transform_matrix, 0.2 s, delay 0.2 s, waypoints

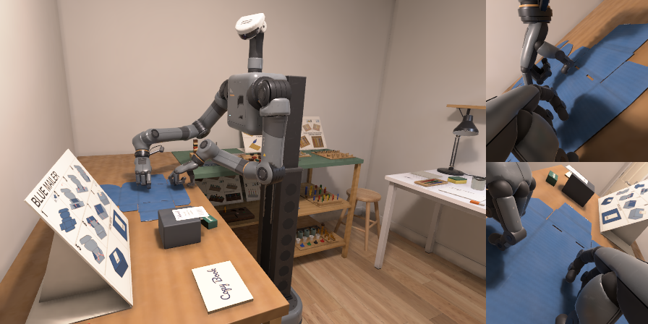R 505 -127 15, 0 0 -100, 10 99 0, 28, tips 17 16 108, 27 77 109, 6 44 75, -13 40 66. L 355 -96 13, 10 0 -100, -99 9 -10, 28, tips 17 -16 108, 27 -77 109, 6 -44 75, -13 -40 67. Base. Camera 551 1112 452, -37 -89 -25, -93 37 4
right matrix: -0.994 0.105 -0.001 0.505 0.105 0.994 -0.004 -0.127 0.001 -0.004 -1.000 0.015; gripper: 0.028; thumb: 0.017 0.016 0.108; index: 0.027 0.077 0.109; middle: 0.006 0.044 0.075; ring: -0.013 0.040 0.066
left matrix: -0.094 -0.991 0.099 0.355 -0.996 0.094 -0.004 -0.096 -0.005 -0.099 -0.995 0.013; gripper: 0.028; thumb: 0.017 -0.016 0.108; index: 0.027 -0.077 0.109; middle: 0.006 -0.044 0.075; ring: -0.013 -0.040 0.067
base: 0.000 0.000 0.000

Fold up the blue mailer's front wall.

right matrix: -0.994 0.105 -0.002 0.506 0.105 0.994 -0.002 -0.127 0.002 -0.003 -1.000 -0.002; index: 0.026 0.077 0.109
left matrix: -0.094 -0.991 0.099 0.355 -0.996 0.094 -0.004 -0.096 -0.006 -0.099 -0.995 0.013; index: 0.026 -0.077 0.109
